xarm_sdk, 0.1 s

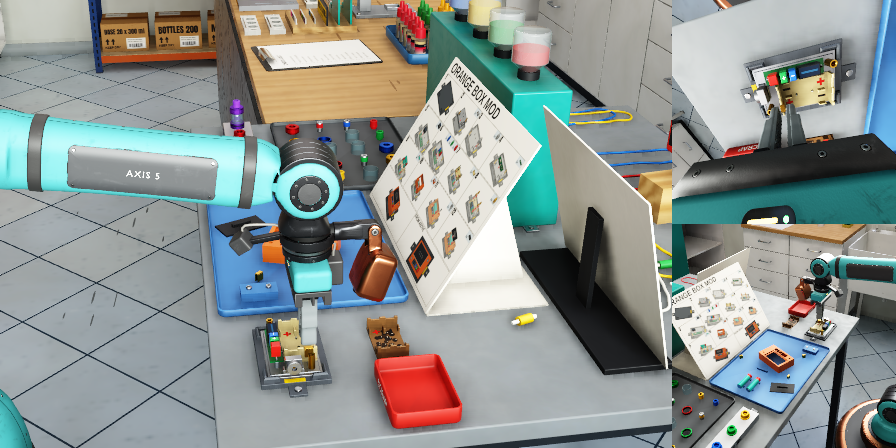R 455 -7 57, 0 0 -100, -4 100 0, 9. Camera 354 -1066 756, 11 89 -45, 99 -12 1
arm.set_servo_cartesian([454.9, -6.9, 56.8, 180.0, 0.0, -177.6])
arm.set_gripper_position(72)

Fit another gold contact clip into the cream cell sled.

arm.set_servo_cartesian([447.2, 24.8, 76.7, 180.0, 0.0, -171.4])
arm.set_gripper_position(118)
